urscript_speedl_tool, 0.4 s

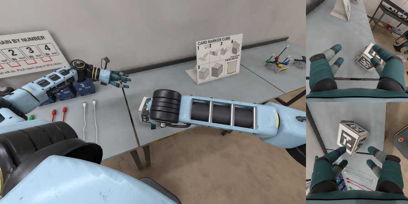R 7 396 269, -10 86 50, 16 51 -84, 48, tips 19 -32 131, 19 32 131, -19 32 131, -19 -32 131. L -144 402 487, 90 41 14, 30 -36 -88, 70, tips 19 43 131, 19 -43 131, -19 -43 131, -19 43 131. Base. Head 30 50. Camera 600, 0 77 64, 100 0 0

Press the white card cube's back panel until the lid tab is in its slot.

halt
